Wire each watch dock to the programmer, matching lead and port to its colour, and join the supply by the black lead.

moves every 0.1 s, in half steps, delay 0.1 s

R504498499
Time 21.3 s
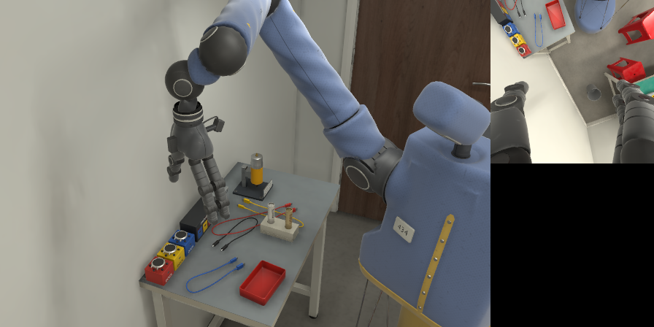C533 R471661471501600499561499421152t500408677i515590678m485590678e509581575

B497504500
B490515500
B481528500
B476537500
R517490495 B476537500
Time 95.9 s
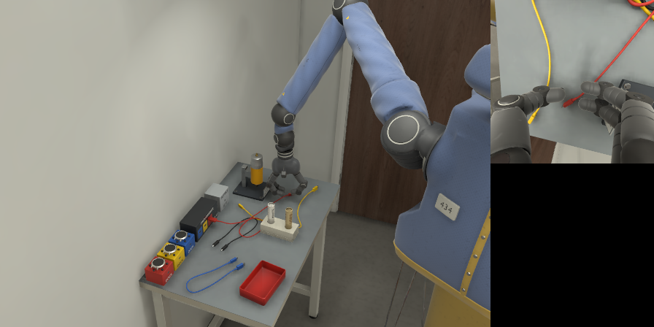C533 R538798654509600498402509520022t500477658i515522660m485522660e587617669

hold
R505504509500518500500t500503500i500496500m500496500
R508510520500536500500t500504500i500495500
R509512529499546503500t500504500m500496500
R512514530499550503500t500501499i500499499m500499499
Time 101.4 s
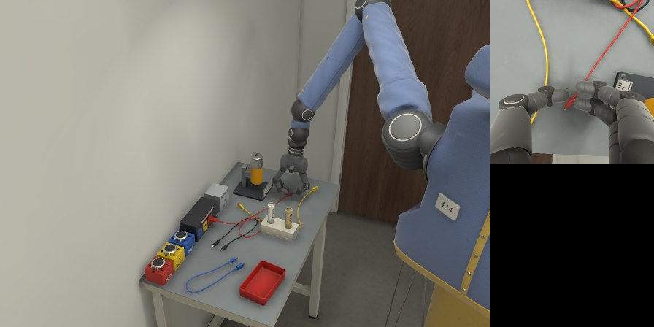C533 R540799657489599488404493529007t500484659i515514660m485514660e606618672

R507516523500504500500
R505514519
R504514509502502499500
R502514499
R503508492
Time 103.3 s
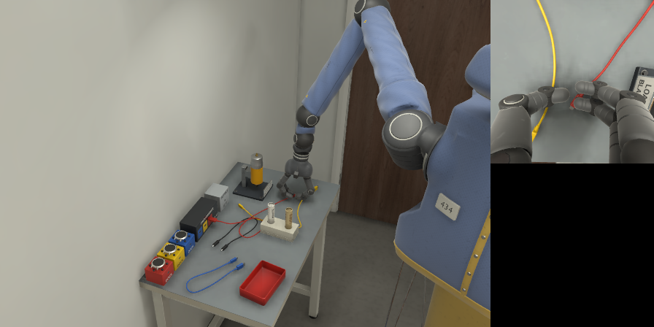C533 R545806658489599489405493531007t500484659i515514660m485513660e606622673

hold
R500498496
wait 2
R494498496503500497500
R489500494504502494500
R488500492504502494500
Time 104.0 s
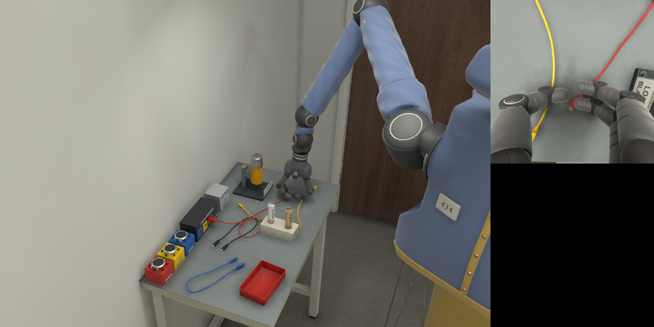C533 R544806657490599490405494531007t500484659i515514660m485514660e605622673

R489500494
R489500494
R492502495
hold
hold
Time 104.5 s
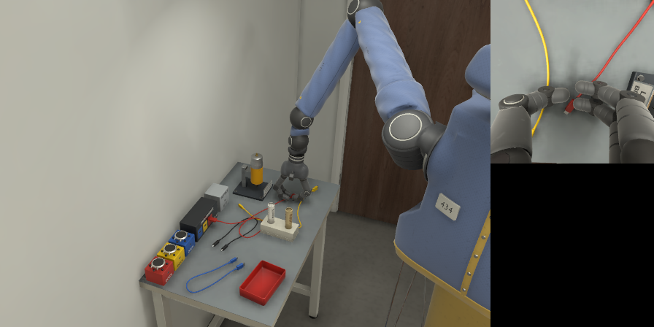C533 R542806656492599492405495532006t500484659i515514660m485512659e600623673

R499500496m500503503
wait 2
Rm500504503
hold
Rt500497500i500503500m500508503
R501500497500496496500
R501502497503494490500m500509504
R499502498504496488500
R499502498503500490500m500507504
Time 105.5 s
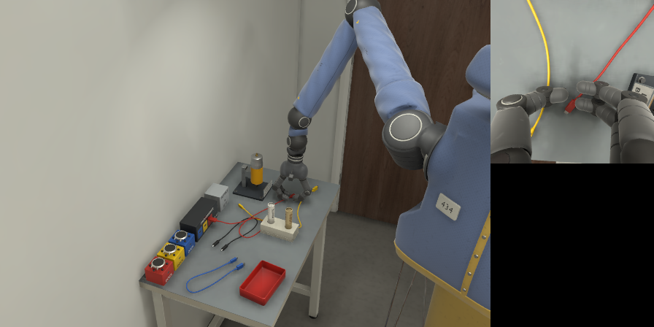C533 R542806656496600493404498529012t500482659i515516660m485516659e597622672

R499502498502500495500
hold
R502502499
hold
R498502501499500498500t500505500i500495500m500498502
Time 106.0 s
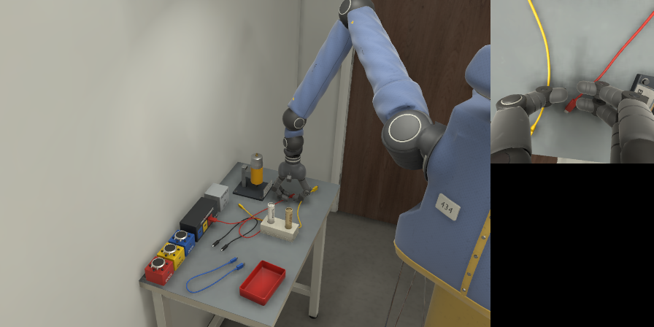C533 R542806656500600495404501529013t500481659i515517660m485518659e593622672

R495504504500498496500m500496501
R491506505503496492500t500505500i500495500m500496501
R490506506505498490500t500504500i500495500m500497501
R491508504503498492500t500504500i500495500m500497502
R494506502t500504500i500496500m500498503
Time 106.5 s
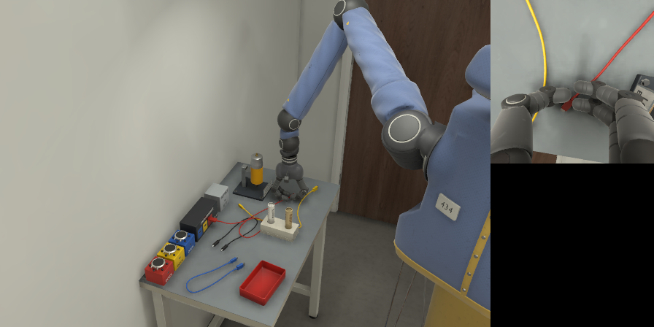C533 R541807658505600497404506528001t500487659i515511660m485510657e587623671

R501504502501496497500t500504500i500495500m500499504
Rt500504500i500495500m500500504
Rt500500499m500499504
Rt500499499
hold
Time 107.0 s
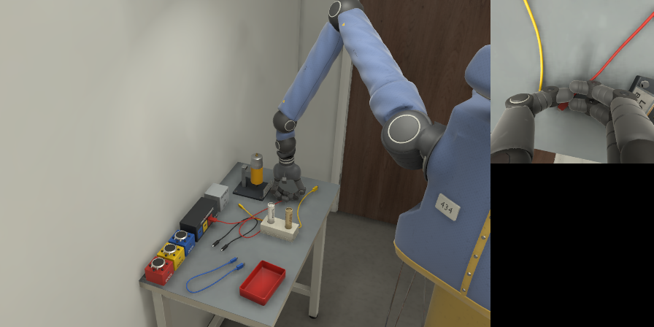C533 R540807658507600499404507525000t500490660i515505660m485505657e584624671

Rm500499504
R504504499t500504498i500498499m500502503
Rt500508495i500495497m500500501
Rt500512492i500492495m500497499
hold
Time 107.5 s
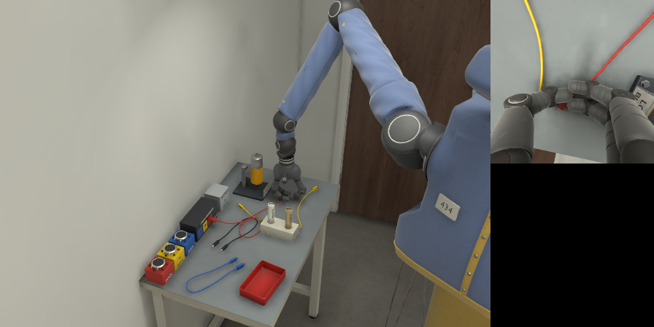C533 R540808658507600499404507525000t500490659i515502659m485503656e584624671

hold
R502498499
R502490499
R500482500
R501476497t500508495i500494497m500497500
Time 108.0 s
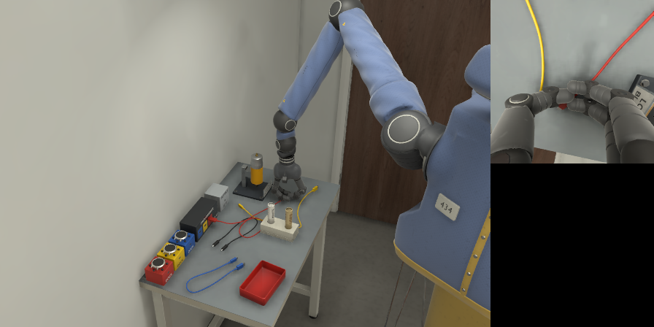C533 R540807659507600499404508526000t500492658i515501659m485503657e585623671

R501466497t500507496i500495498m500498500e519488499
R501462497t500502499i500503500m500502502
R501474497i500503500m500502502
Rt500503498
Rt500506496i500498498m500498500
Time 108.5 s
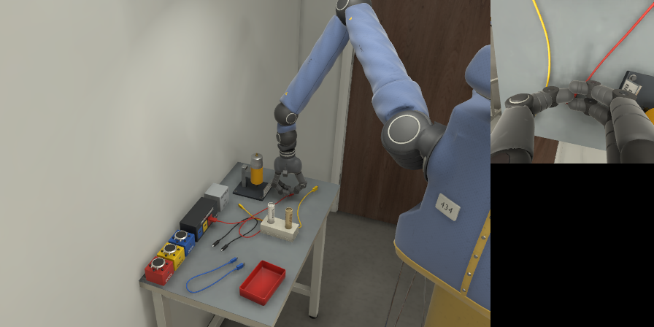C533 R540800658507600499404507526000t500492659i515504659m485504658e590618670

Rt500506496i500497498m500497499
Rt500503498i500499499m500499500
Rt500501499i500501500m500501501
Rt500499500i500502501m500502502
R499496498499504503500
R495496498494518513500t500498500i500503501m500504501
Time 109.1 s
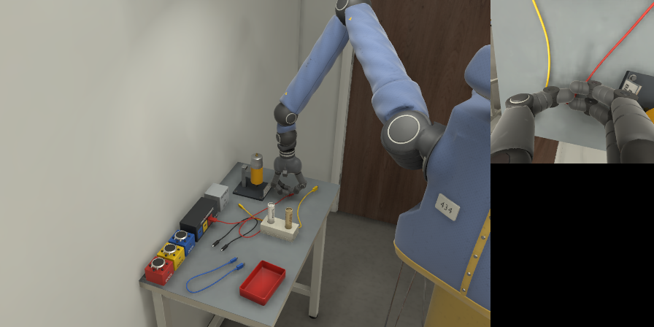C533 R540800658507600498404507526000t500492658i515505659m485505659e590618670

R490496497491532521500t500494500i500507501m500507501
R492494495490540525500t500493500i500509501m500509501
R492494495490538525500t500494500
R494496496495522515500
R497498499
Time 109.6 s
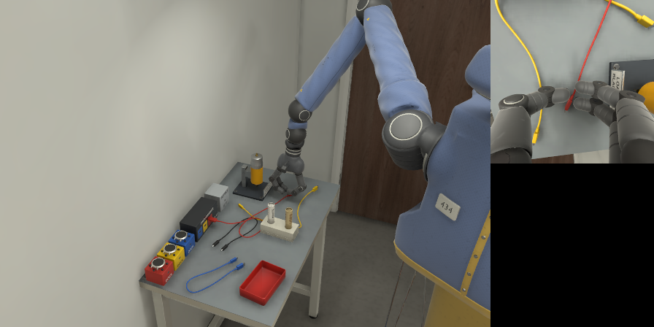C533 R537799657487599492415493552007t500484659i515514660m485514660e607621673

hold
R499498498500500500500
hold
R501496497
R501496497
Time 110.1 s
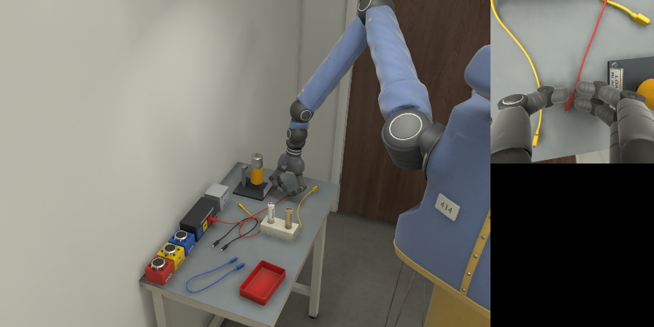C533 R537799658487599492416493553008t500484658i515515660m485515660e610622673

R501496497
hold
hold
R507506508500504500500
R514514518500508500500
R515516522500508500500
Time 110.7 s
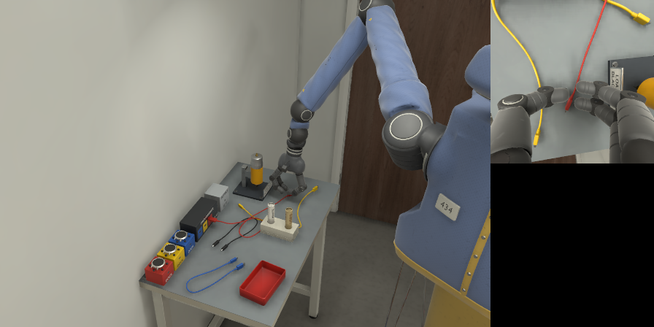C533 R537799658486599492416493554008t500484658i515515660m485515660e610622673

R515516518500506500500
R509514507
R504514499
R501508491
R506504487
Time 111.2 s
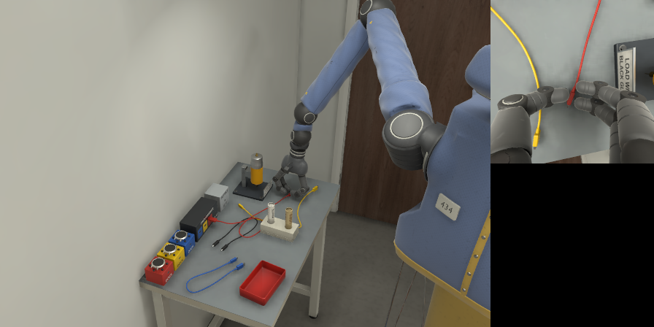C533 R540804662486599492419493558008t500484658i515515660m485515660e611625674

R509498486
R510496487
R510498487
R509500486
R506500487502502499500
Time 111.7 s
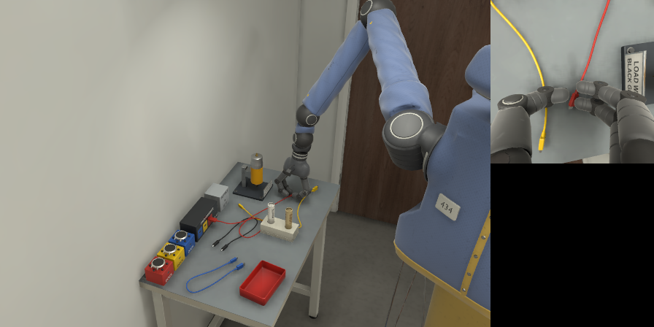C533 R543805660486599492419493558008t500484658i515515660m485515660e612625674

R502500489501504497500
R496500489501506497500
R492498490503508497500
R490498491503508497500m500501500
R488500492503510497500
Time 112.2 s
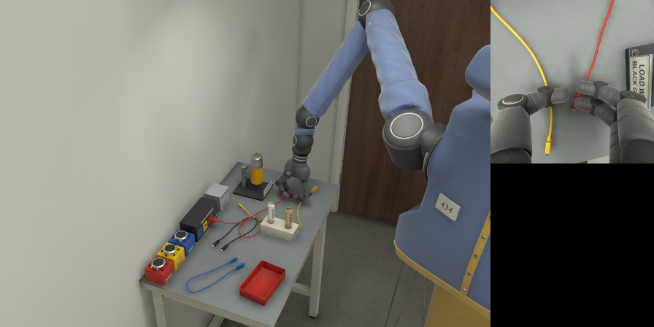C533 R543806657487599494421494561008t500484658i515515660m485514660e610625674

R489500494503510497500
R489500494501508497500
R493500494501506497500
Rm500501501
hold
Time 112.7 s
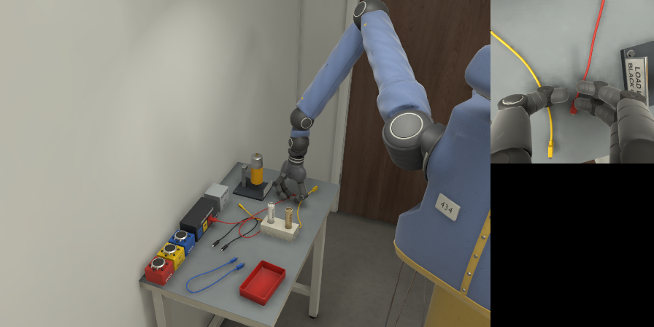C533 R540806656490599497426495567009t500483658i515515660m485514659e606627674

hold
R501500497506500489500m500501502e460508501
R500500496515498477500
R496500495518496476500
R495500498516492481500m500501501
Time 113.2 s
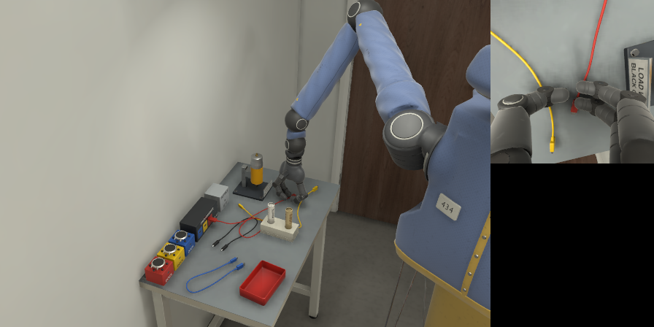C533 R541806656498600502426497567009t500483658i515515660m485515660e598626674

R498498501508480488500
R501496504500470494500
R501498504489468500500m500501500
R500500504482470503500m500500499
R500500506478472504500e528504506
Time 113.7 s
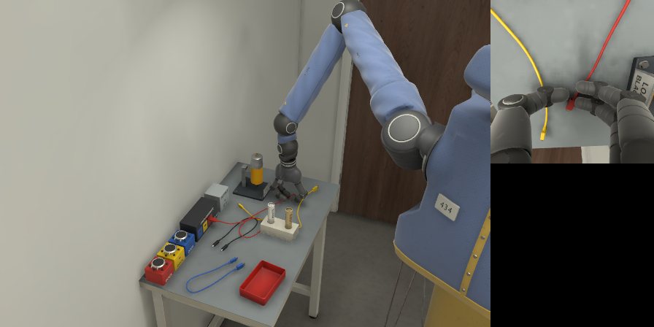C533 R541807657506600506414502551009t500483658i515515660m485515660e588625672

R500502504479478506500
R501502502486488503500
R499502498m500502503
hold
hold
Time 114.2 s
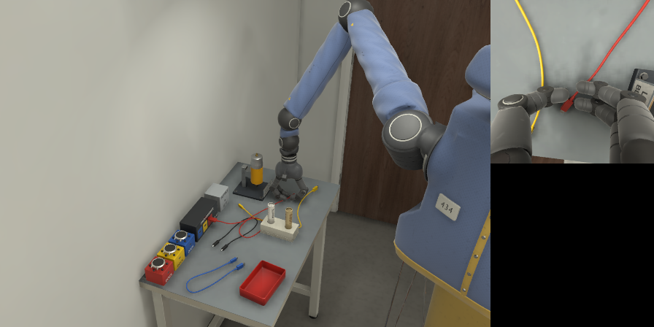C533 R540807658503600493407505535009t500483658i515515660m485515660e593625673

Rm500500499
hold
hold
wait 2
R499500498
hold
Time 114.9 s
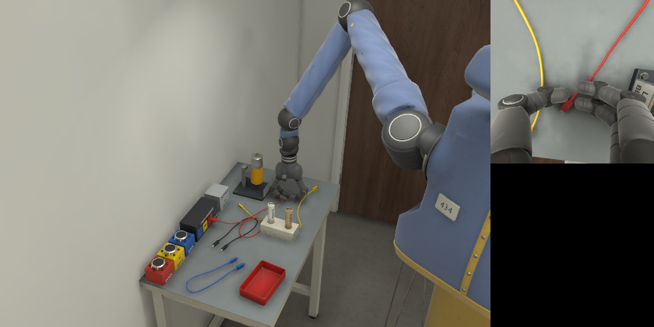C533 R540807658503600493407505536009t500483658i515515660m485515660e593625673

hold
R499500498504496500500
R497502499506492500500
hold
Ri500502501
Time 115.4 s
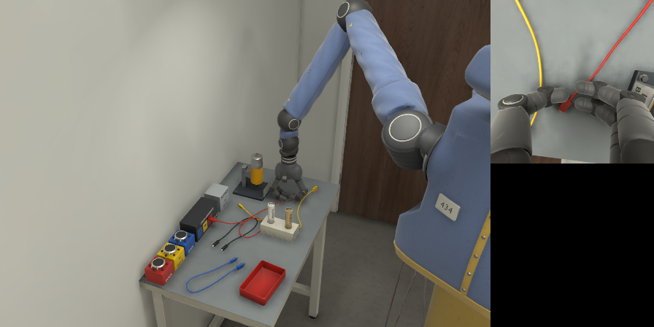C533 R540808658503600495406504533008t500483658i515514659m485515660e592625673

Ri500503502
hold
Rt500504500i500498502m500496500
Rt500505500i500497501
Rt500505500i500496501m500496500
Rt500504500i500496501m500495500
Rt500504500i500501500
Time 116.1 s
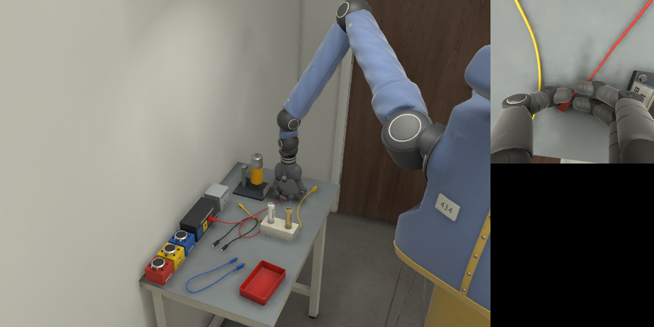C533 R539808658503600496406504533001t500488658i515512659m485512660e591625673

Rt500504500i500501500m500495500
Rt500504500m500499500
Rt500504500i500501501m500501500
Rt500502498i500498500m500497499
hold
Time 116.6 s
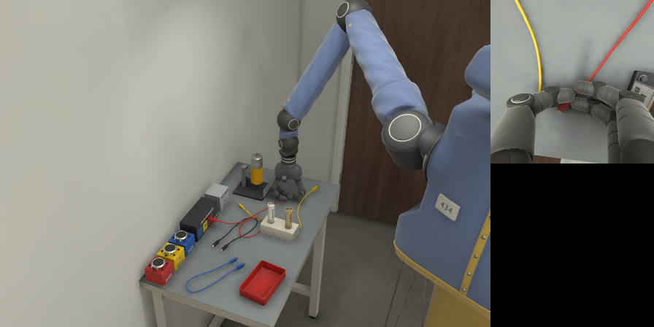C533 R540808658503600496406504533000t500493659i515513659m485509660e591625673

Rt500501498
hold
R503494497
R503488497
R501480497
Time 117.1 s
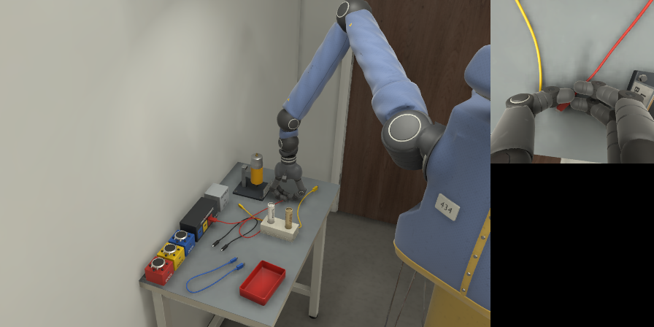C533 R540807658503600496406504533000t500492658i515511659m485508660e592625673

R501474497
R501466497
R499462498
R499474498
R501490497
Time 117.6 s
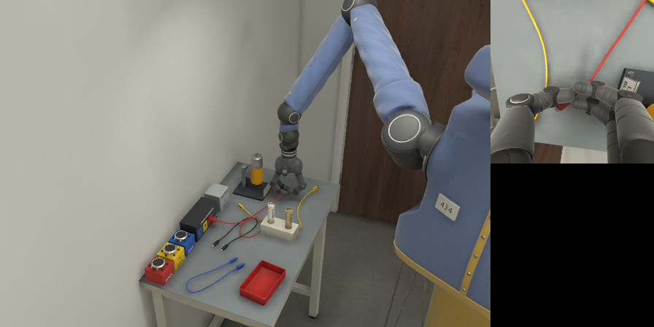C533 R540800658503600496405504532000t500492658i515511659m485508660e595620671

hold
hold
hold
R481488473502494499500
R460478447503488501500
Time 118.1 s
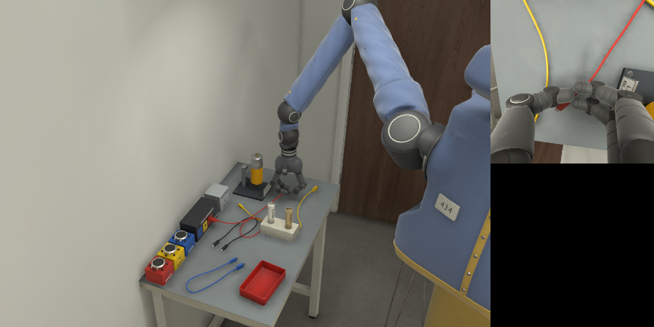C533 R540799658503600496405505532000t500492658i515510659m485508660e595619671

R446472427503478501500e458508497
R442466422504470500500e454508497
R452444444505466502500
R468422472503466503500
R490406506503466503500
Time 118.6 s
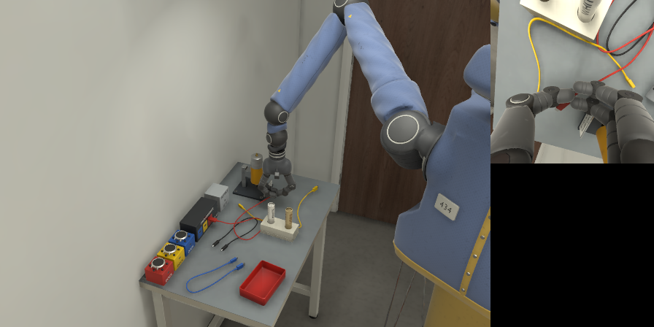C533 R526788642502600500400502508000t500492658i515510659m485508660e588617669

R503402525503466503500
R492410507503466503500e532450477
R470424473503466501500e504468483
R449450441503466501500e469490491
R439472421503466503500e445506496
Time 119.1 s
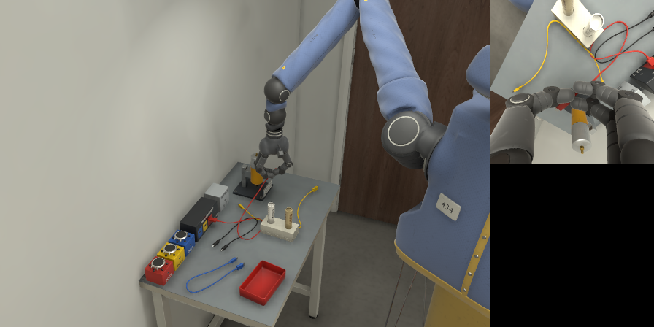C533 R522766640499600503403500476000t500492658i515510659m485508660e596602663

R436480413503464503500e435516498
R438480413503464503500e433520498
R440480412501466504500
R440480412502466506500
R440482412502466506500
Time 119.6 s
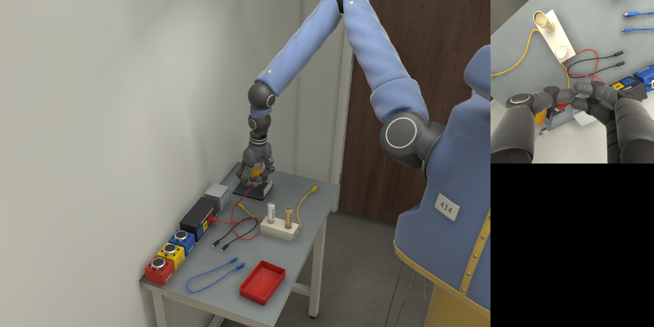C533 R506761620495600505415499448000t500492658i515510659m485508660e581604661

R442490411501466504500
R444504412500466504500
R445516410500464506500
R448524411500464506500e420570499
R449528413500466504500
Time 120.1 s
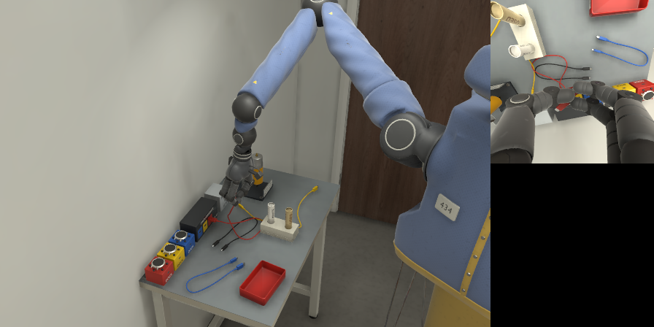C533 R489761594489599503439496421000t500492658i515510659m485508660e561614659

R449528413500466504500
R451526414500466506500
R451528412498466507500
R451530414498466505500
R452536420498466505500
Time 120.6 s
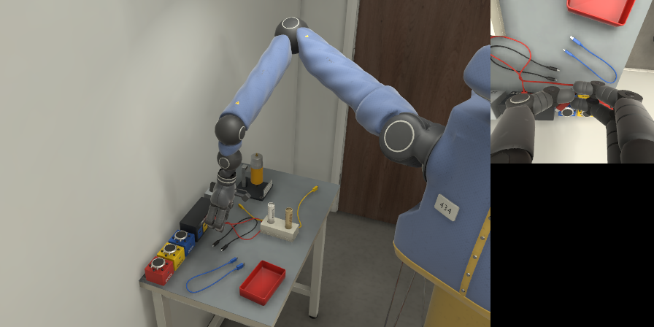C533 R474770570485599498468493406000t500492658i515510659m485508660e539636657

R458546431498466507500
R480566471498464507500
R497584508498464505500
R489578500498466505500
R469564471498466505500
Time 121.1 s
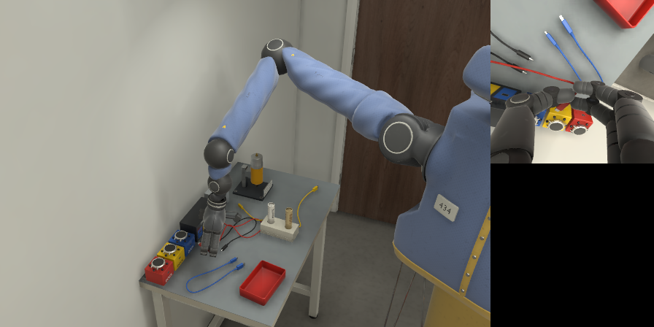C533 R467788560483598491500491400000t500492658i515510659m485508660e528652653

R453544445498468505500
R449526434498470505500
R458514441497480503500
R472508455499490503500
R489502477
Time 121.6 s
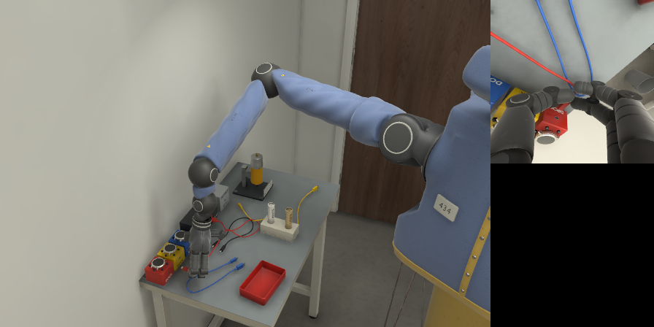C533 R455798545484597484526489404000t500492658i515510659m485508660e519671647

hold
hold
hold
hold
hold
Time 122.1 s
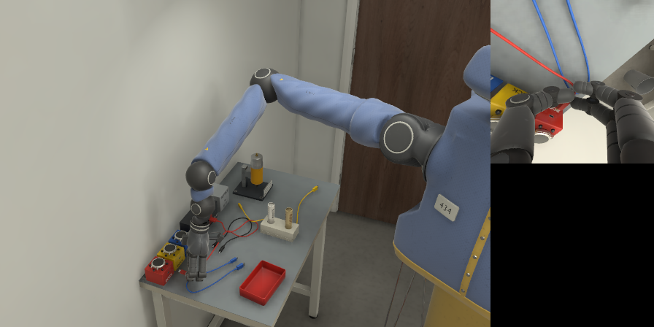C533 R454798544483597484527489404000t500492658i515510659m485508660e518675646

hold
R503496501
hold
hold
hold
R491500504
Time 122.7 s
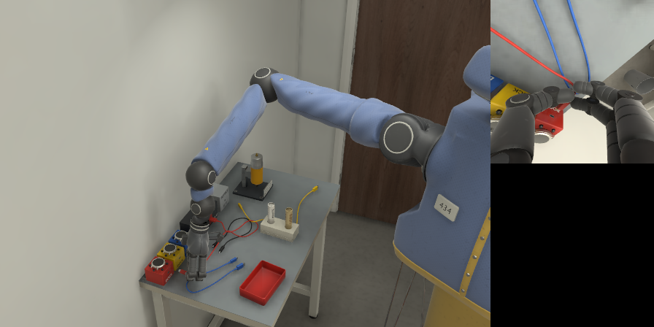C533 R454798544483597484526489404000t500492658i515510659m485508660e518675646

R480506508498498501500
R480506508
R488502507
R494498502
hold
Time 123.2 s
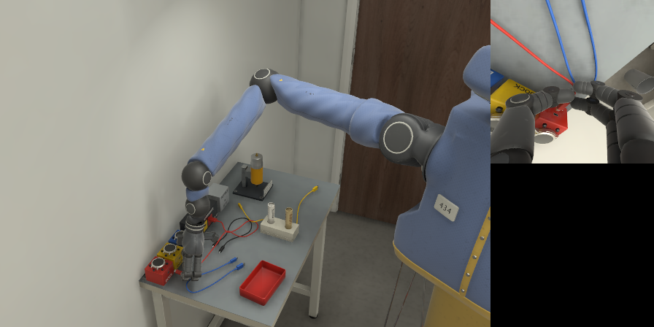C533 R450800545483597484527489404000t500492658i515510659m485508660e517676646

hold
hold
R503500503487498505500
R505502509472494511500
R507498512466492513500
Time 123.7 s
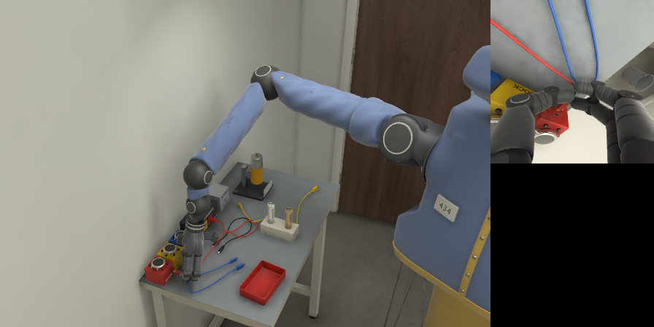C533 R449801546481596477528483406000t500492658i515510659m485508660e519673647

R506496510469494514500
R503498507478496511500
hold
R502498499
hold
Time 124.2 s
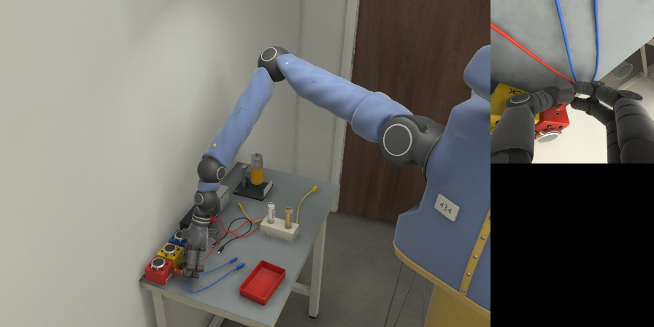C533 R450801547475588460534469411000t500492658i515510659m485508660e525658651

hold
hold
hold
R504496500
hold
hold
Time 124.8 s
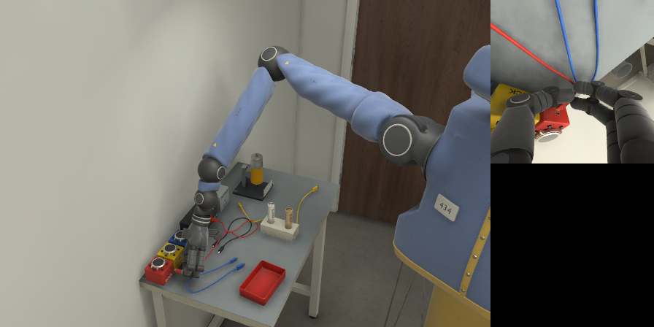C533 R450801547475588459534469411000t500492658i515510659m485508660e525658651

hold
R501490497
R499484496
R497490497
R495498498
R494502496
